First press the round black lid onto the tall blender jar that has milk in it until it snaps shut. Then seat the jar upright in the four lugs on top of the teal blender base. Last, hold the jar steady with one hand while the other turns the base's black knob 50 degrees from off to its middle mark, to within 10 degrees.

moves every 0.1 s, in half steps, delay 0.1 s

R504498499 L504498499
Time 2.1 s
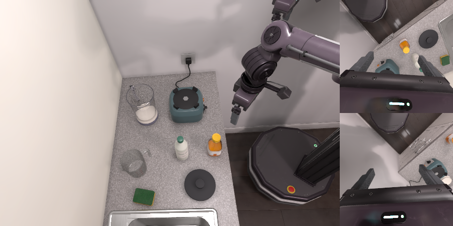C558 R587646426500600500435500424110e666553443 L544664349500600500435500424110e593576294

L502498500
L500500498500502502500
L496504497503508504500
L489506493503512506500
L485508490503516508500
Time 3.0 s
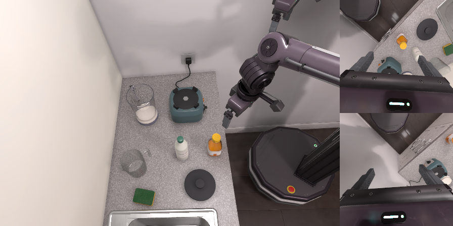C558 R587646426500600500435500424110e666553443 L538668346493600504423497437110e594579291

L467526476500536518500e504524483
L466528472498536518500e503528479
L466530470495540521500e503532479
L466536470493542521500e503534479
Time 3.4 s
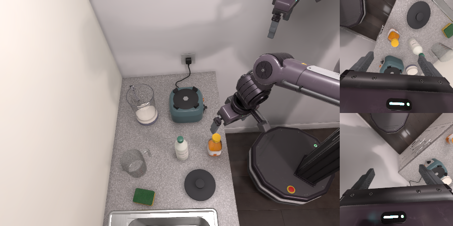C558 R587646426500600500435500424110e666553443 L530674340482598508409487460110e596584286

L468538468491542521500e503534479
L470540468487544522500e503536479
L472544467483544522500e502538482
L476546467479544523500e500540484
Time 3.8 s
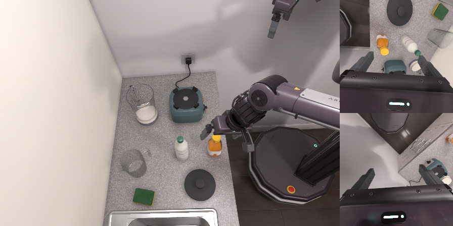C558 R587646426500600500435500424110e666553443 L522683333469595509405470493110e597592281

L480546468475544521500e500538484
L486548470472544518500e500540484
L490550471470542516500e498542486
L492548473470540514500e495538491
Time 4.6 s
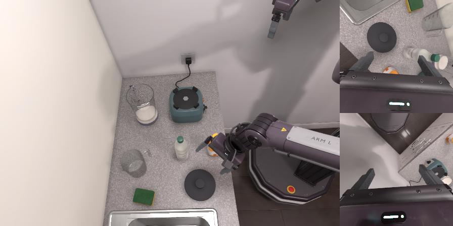C558 R587646426500600500435500424110e666553443 L515705320450587496433464565110e597608276

L508536481468530504500e492530497
L510530483470528502500e492522499
L510526487472524500500e494520501
L511524491476520499500e492520501
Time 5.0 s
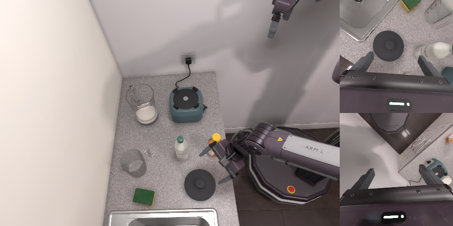C558 R587646426500600500435500424110e666553443 L516714316446584488451481585110e596614275

L509518493480516501500e494516501
L507514493484514500500e496512501
L507508495488510500500e496512499
L505504495492506499500
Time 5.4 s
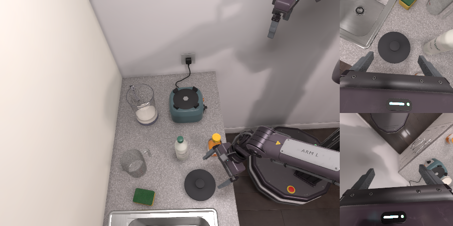C558 R587646426500600500435500424110e666553443 L517719314445581482464496593110e595618275

hold
L502500500
L502498502500500500500
hold
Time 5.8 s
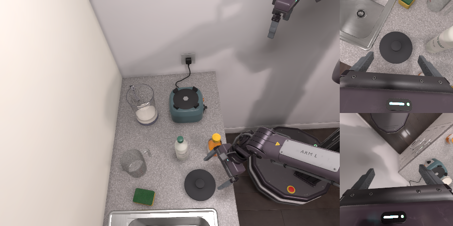C558 R587646426500600500435500424110e666553443 L518719313445581480466500594110e595619275

hold
hold
L504498499
L506496499
hold
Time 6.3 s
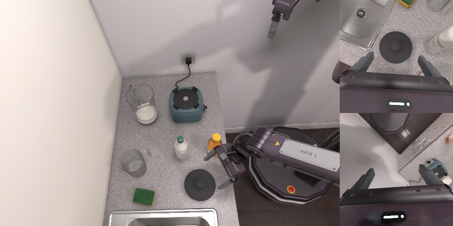C558 R587646426500600500435500424110e666553443 L518719313445581480466500594110e595618275

hold
hold
L496506499500500500491
L489516495500500500469
L481530492
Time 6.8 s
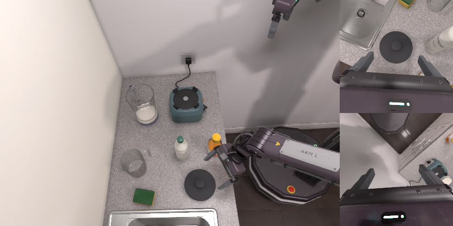C558 R587646426500600500435500424110e666553443 L518720313445581480466500594110e594618275

L472542489500500500460
L466548488500502500460
L468546488500500500460
L475538491500500502473
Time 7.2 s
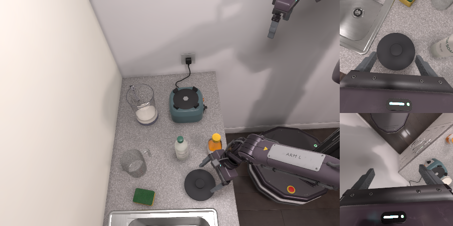C558 R587646426500600500435500424110e666553443 L511729311445581480467500594088e586620278

L481528492
L489520493500500500500
R504498499 L492514497
hold
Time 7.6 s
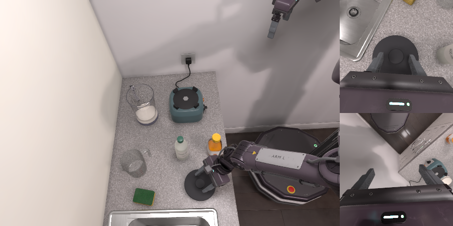C558 R587646426500600500435500424110e666553443 L506736309445581480467500594061e579622282

hold
L502498500500500500460
L502498500500500500460
L502498500500500500460
hold
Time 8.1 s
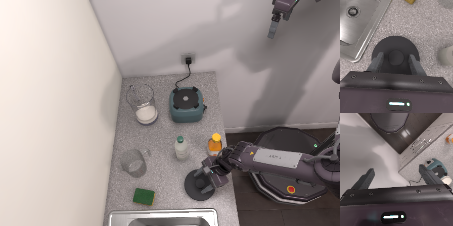C558 R587646426500600500435500424110e666553443 L505738309445581480467500594061e578623283

hold
L502498500500500500460
L502498500500500500461
hold
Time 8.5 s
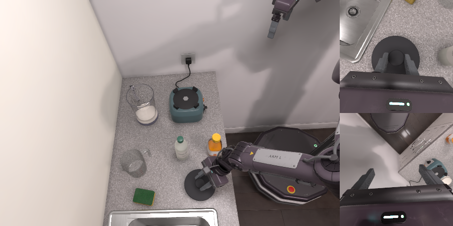C558 R587646426500600500435500424110e666553443 L505738309445581480467500594038e578623283

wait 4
L504488501
L504474501e519498491
L502454502500502502500e534498479
L501436504
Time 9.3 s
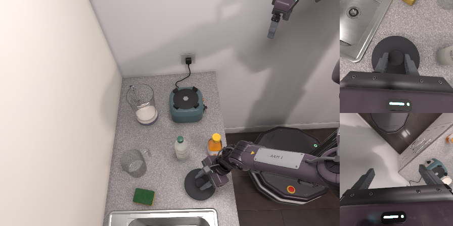C558 R586646426501600500435500424110e666553443 L505735309445581480466500594038e580622282

L497420506500502500500
L495410509500504500500
L495406511
L495404511500502500500e529504488
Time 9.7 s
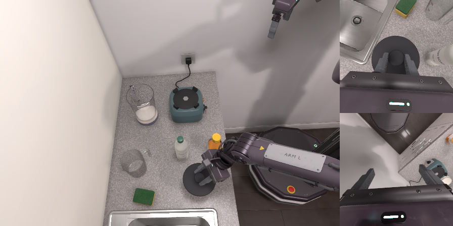C558 R587646426500600500435500424110e666553443 L504719310444581482469500595038e590620277

L494406513498504500500e517508492
L490408517e502508500
L484414528500504500500
L475420542
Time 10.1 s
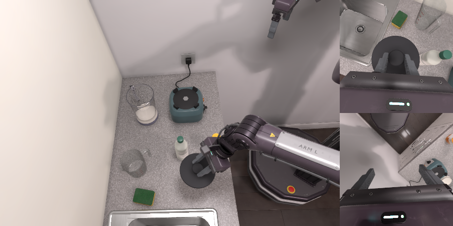C558 R587646426500600500435500424110e666553443 L502698313444581483471500596038e595621275

L467434555500504500500
L458448568500504500500
L452464577500504500500
L448478581500504500500
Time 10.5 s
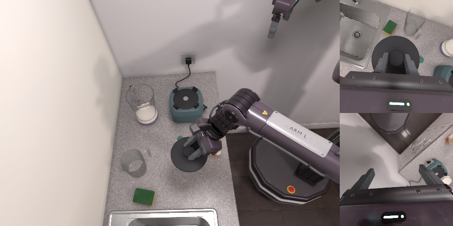C558 R587646426500600500435500424110e666553443 L495683325443581485475500597038e583622280

L449490585498504500500
L447494586
L447496586500504502500
L449498585
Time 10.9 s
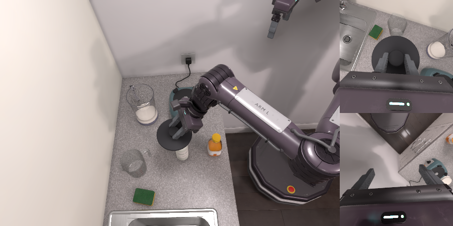C558 R587646426500600500435500424110e666553443 L482681344443581486477501597038e564623293

L449500585500504502500
L449500585e449498585
L450500581500502502500
L452500579500504502500
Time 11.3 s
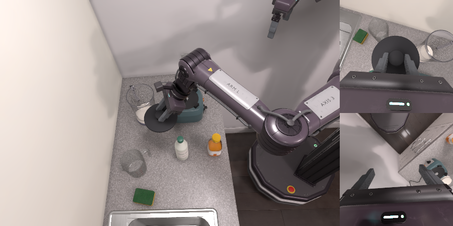C558 R587646426500600500435500424110e666553443 L469682363443581488480500598038e551624311

L455504574
L457504570
L462506565500502500500
L466506561
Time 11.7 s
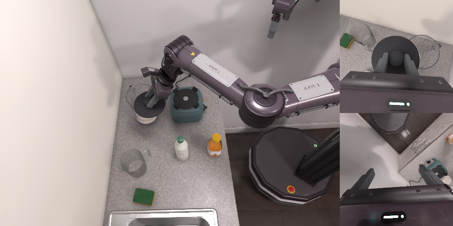C558 R587646426500600500435500424110e666553443 L458683380443581489481500598038e544624329

L469506555500502502500
L470504550
L473504544500502502500
L479502539
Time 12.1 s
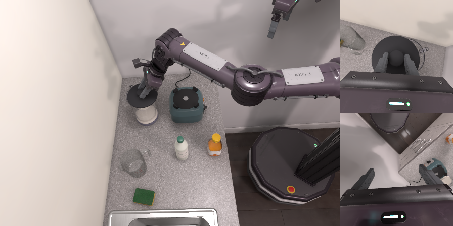C558 R587646426500600500435500424110e666553443 L450685392442581489482501598038e542624346

L486502528
L492500519
L499498508
hold
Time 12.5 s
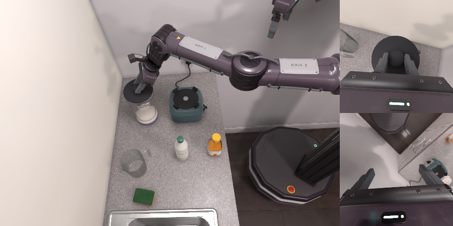C558 R587646426500600500435500424110e666553443 L445686399442581490483500599038e543624358

hold
hold
hold
L508496499
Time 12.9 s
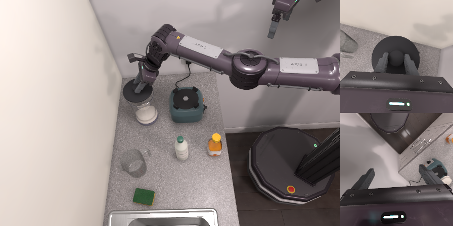C558 R587646425500600500435500424110e666553443 L445686399442581490483500599038e543624359

hold
hold
hold
L508504497
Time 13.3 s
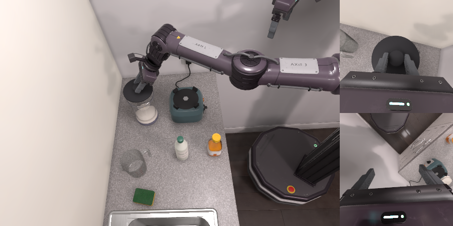C558 R587646426500600500435500424110e666553443 L445686399442581490483500599038e543624358

L508512497
L508520497
L508522499
L506518499
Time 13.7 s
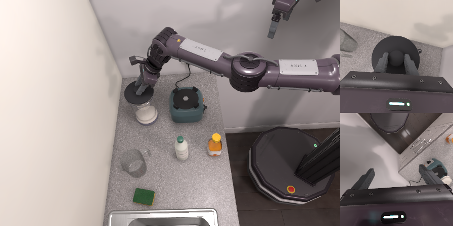C558 R587646426500600500435500424110e666553443 L446689399442581490483500599038e543626357

L504514499
L506514499
L506512499
L506510499
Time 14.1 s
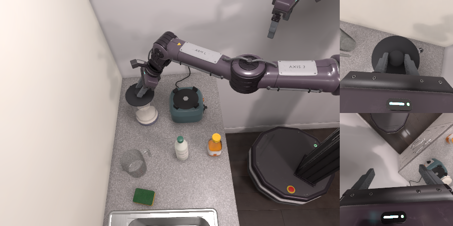C558 R587646426500600500435500424110e666553443 L445693399442581490483500599038e543628358

L506514499
L504516499
hold
hold
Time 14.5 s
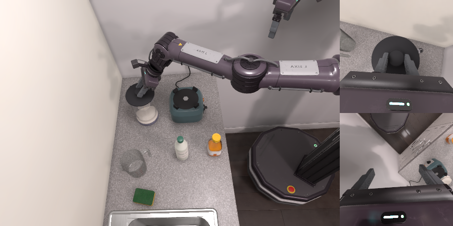C558 R587646425500600500435500424110e666553443 L446693399441580490483500599038e543628358

L504520497
L504526497
L504532497
L504538497501502496500
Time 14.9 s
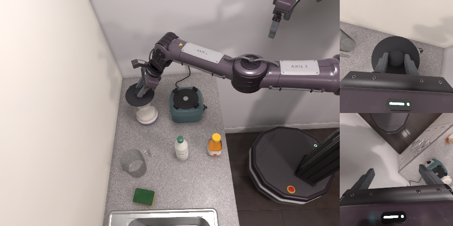C558 R587646426500600500435500424110e666553443 L446693399440580490483500598038e543628358

L504542497
L504546497
L504546497
hold
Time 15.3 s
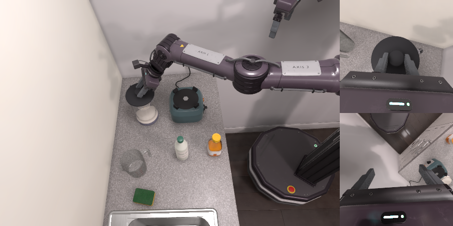C558 R588646426500600500435500424110e665553443 L445694399439579490483499599038e543629358

hold
L506520497
L508500497
L506494497499508492500
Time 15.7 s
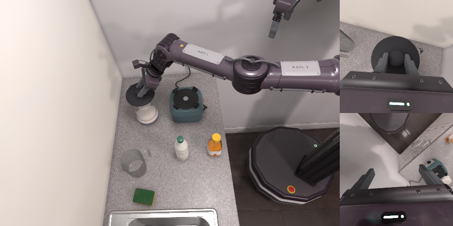C558 R587646426500600500435500424110e665554443 L446694399440579491483499599038e543629358

L506494497499516496500
L510494497498526498500
L512494496498532500500
L508494497498534500500
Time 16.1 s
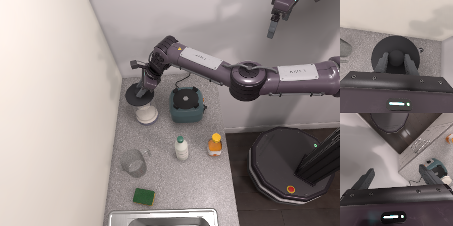C558 R586646426500600500435500424110e666553443 L446694400441581500499499600038e543628351

R504500501 L504494499498536500500
L504494501498536500500
L506494501498534500500
L506494499498534500500
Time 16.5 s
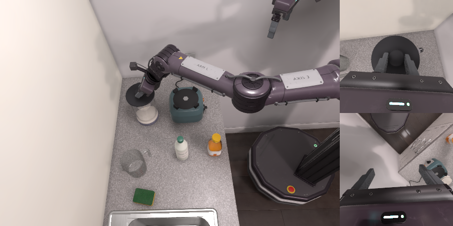C558 R586646426501600500435500424110e666553443 L446694399443581516526499597038e543628341

L506494497500536502500
L506494497500536502500
L504492499498534502500
L504492501498534500500
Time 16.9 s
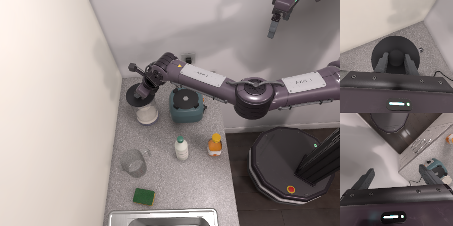C558 R587646426500600500435500424110e666553443 L446694399450581531551499586038e543627336

L506492501500532500500
L506494501500526502500
L506494499498520502520
L506494497498510500500
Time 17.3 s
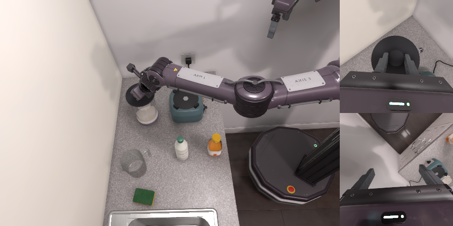C558 R586646426501600500435500424110e666553443 L446694400458581541569500572038e543627337

L506494497
hold
hold
hold
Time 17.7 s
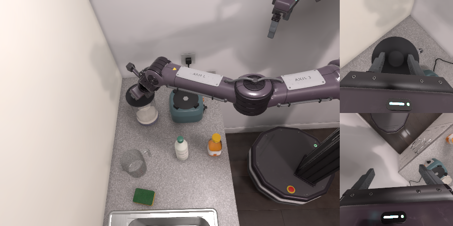C558 R587646426500600500435500424110e666553443 L446693399459581542571500570058e543626338

L504502499500500500500
hold
L506498499
hold
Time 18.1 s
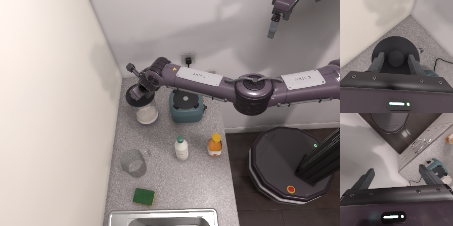C558 R586646426501600500435500424110e666553443 L446693399459581542571500570058e543626339

hold
L506498499500492500500
L504498499500484500500
L504498499500474500500
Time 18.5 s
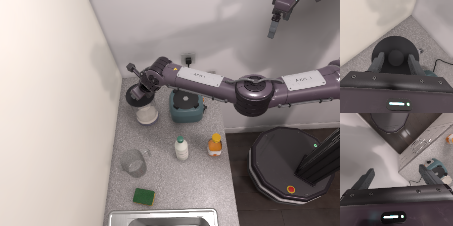C558 R587646426500600500435500424110e666553443 L446693399457581540568500573058e543626338

L504498499500468500500
L504498499500466502500
L504496499500464502500
L504496499500464500500
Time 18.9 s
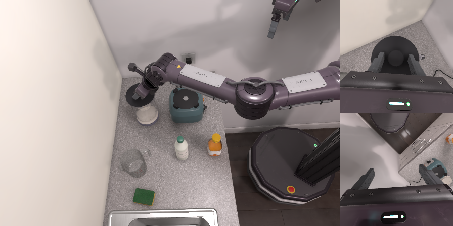C558 R587646426500600500435500424110e666553443 L446693399448581529549500587058e543627336

L504498501500466500500
L504498499498466500500
L504498499498464500500
L504496499500464500500
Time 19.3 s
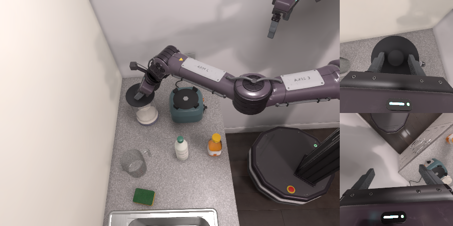C558 R587646426500600500435500424110e666553443 L446693399443581514523500597058e543628340

L506498501500466500500
L504498499500466500500
L504498499500466500500
L504496499500472500500
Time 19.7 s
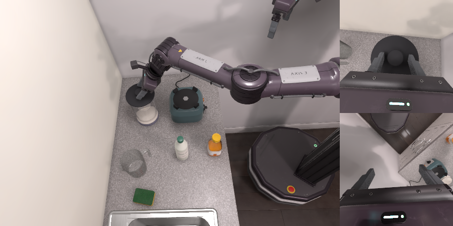C558 R587646426500600500435500424110e666553443 L446693399442581498496500600058e542628349

L504496499498480500500
L506496497498490500500
hold
hold
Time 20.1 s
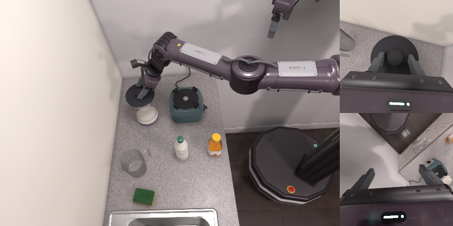C558 R587646426500600500435500424110e666553443 L446693399442581490484500599058e543628357

L506498499500500502460
L504498501500500502460
L504498499500500500460
hold
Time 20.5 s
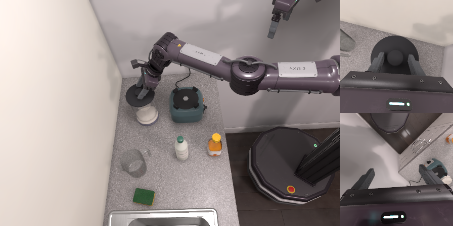C558 R587646426500600500435501424110e666553443 L446693399442581490484500599051e543628357

L506496499500500500460
L506496499500500500490
L506496499500500500490
L506496499500500500490
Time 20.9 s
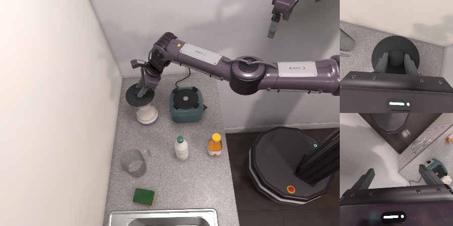C558 R587646426501600500435500424110e666553443 L446693399442581490483500599038e543628357

hold
hold
hold
hold
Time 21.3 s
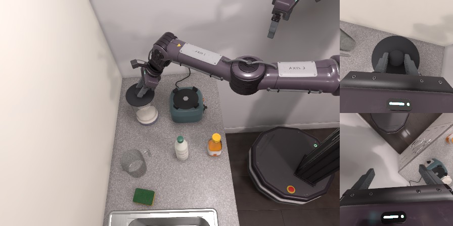C558 R587646426500600500435500424110e666553443 L446693399442581490483500599038e543628357

hold
hold
L506496499500508500500
L506496499500516500500
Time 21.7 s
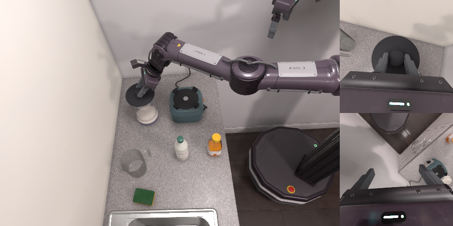C558 R587646426500600500435500424110e666553443 L446693399442581491484500599038e543628357

L504496497500524500500e496496472
L506496499500532500500
L506496499500536500500
L506496499500536500500
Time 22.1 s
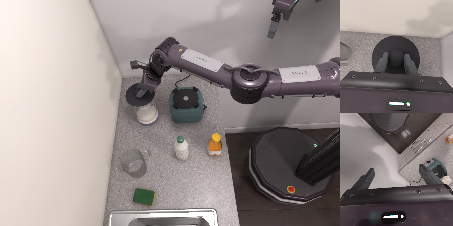C558 R587646426500600500435500424110e666553443 L446693399441581503505500600038e542628348

L504496499500534500500
L504496501500534500500
L504496501500536500500
L506496499500536500500
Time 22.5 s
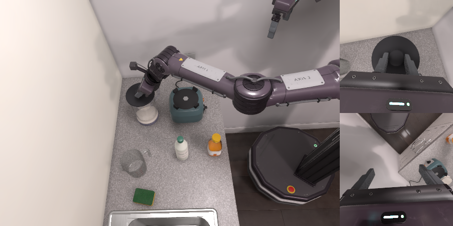C558 R587646426500600500435500424110e666553443 L446693399444581519532500595038e543627340

L506496497500534500500
L504496499500534500500
L504496499500534500500
L506496501500534500500
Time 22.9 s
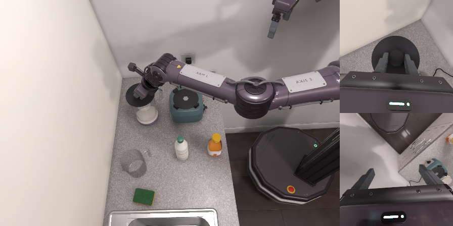C558 R587646426500600500435500424110e666553443 L446693399452581533557500582038e543627336

L506496499500528500500
L504496499500520500520
hold
L506496499
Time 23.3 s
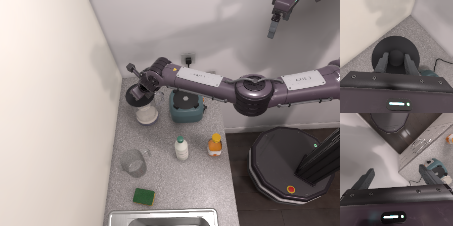C558 R587646426500600500435500424110e666553443 L446693399459581542571500571038e543626338

hold
hold
hold
hold
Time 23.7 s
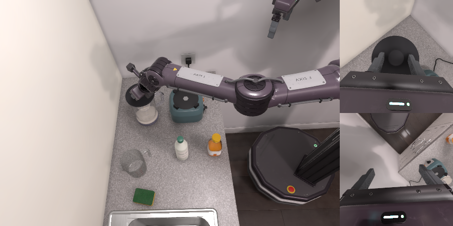C558 R587646426500600500435500424110e666553443 L446693399459581542571500570058e543626338

hold
hold
L510490497
L515480490
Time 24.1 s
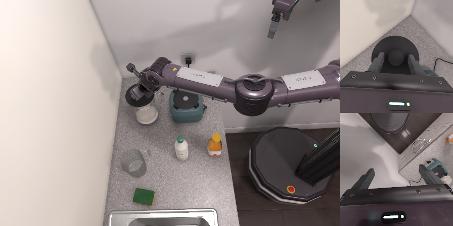C558 R587646426501600500435500424110e666553443 L446693399459581542571500570058e543626338

L524466485500494500500
L534460485500488500497
L538474495500478500500
L538494509500470498500
